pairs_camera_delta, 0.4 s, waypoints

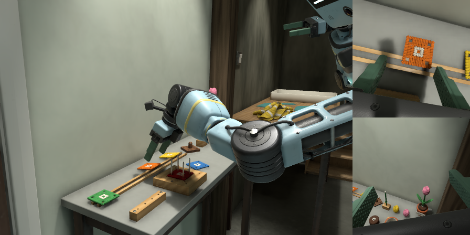R 466 -360 1147, -97 12 22, 14 -49 86, 110. L -65 113 887, -41 81 41, 50 -17 85, 72. Camera 362, 1 -98 -21

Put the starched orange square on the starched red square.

R: position x=+0 y=+0 z=+0 rotation rx=+0.0 ry=-0.1 rz=+0.0 | L: position x=-24 y=+9 z=+32 rotation rx=-0.9 ry=-0.3 rz=-1.3
